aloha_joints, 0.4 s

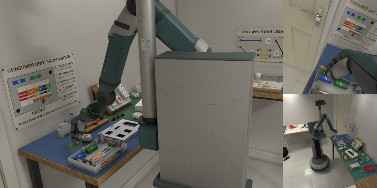R joints -97 36 123 -21 30, -38 522 99, -32 10 -94, 28 96 1, 0, tips 17 39 124, 17 57 125, 6 45 63. Torso joints 689. Base. Camera -755 -156 586, 85 44 -31, 44 -90 -6
[-1.701, 0.624, 2.149, -0.362, 0.521, 0.00, 0.017, 0.039, 0.124, 0.017, 0.057, 0.125, 0.006, 0.045, 0.063, 0.689, 0.000, 0.000, 0.000]

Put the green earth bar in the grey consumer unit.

[-1.707, 0.625, 2.149, -0.362, 0.524, 0.01, 0.020, 0.053, 0.119, 0.019, 0.043, 0.119, 0.006, 0.045, 0.063, 0.689, 0.100, 0.003, 0.068]
